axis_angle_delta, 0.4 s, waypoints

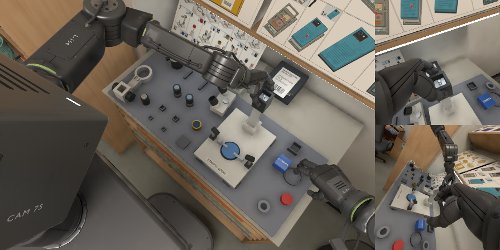R 407 -232 270, 9 25 -96, 35 90 26, 42, tips 13 12 104, 20 67 105, 6 67 105, -9 34 55, -18 33 50. L 549 -18 238, 1 -46 -89, -100 -2 -1, 36, tips 13 -15 104, 20 -63 106, 5 -63 105, -9 -35 48, -18 -34 43. Base. Camera 144 -141 883, 28 32 -91, 68 -73 -5

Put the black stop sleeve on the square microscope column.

right position: 0.0 0.0 0.0; rotation: -0.99 -0.15 0.04 0.1; gripper: 4.3; thumb: 0.0 0.1 0.0; index: 0.0 0.0 0.0; middle: 0.0 0.0 0.0; ring: 0.0 0.0 -0.1; little: 0.0 0.0 0.0
left position: -0.2 0.2 -7.1; rotation: -1.00 -0.02 -0.01 12.9; gripper: 2.1; thumb: 0.2 -2.2 -0.6; index: -0.1 1.2 -0.2; middle: 0.0 1.1 -0.3; ring: 0.0 0.0 0.0; little: 0.0 0.0 0.0
base: 0.0 0.0 0.0
